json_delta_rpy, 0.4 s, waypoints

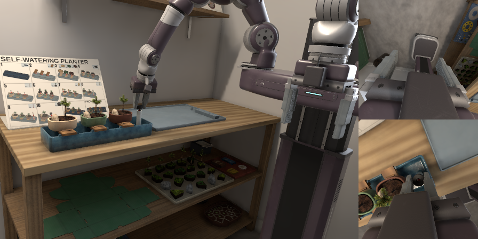R 327 -531 122, -9 -35 -93, -97 26 0, 27. L 378 167 251, 0 0 -100, 0 -100 0, 94. Base. Camera 928 373 380, -65 -71 -27, -75 65 10

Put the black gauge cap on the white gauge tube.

{"right": {"position": {"x": -2.6, "y": -7.4, "z": -6.4}, "rotation": {"roll": 14.0, "pitch": -3.6, "yaw": -1.0}, "grip": 0.23}, "left": {"position": {"x": 0.3, "y": 0.4, "z": -0.1}}}
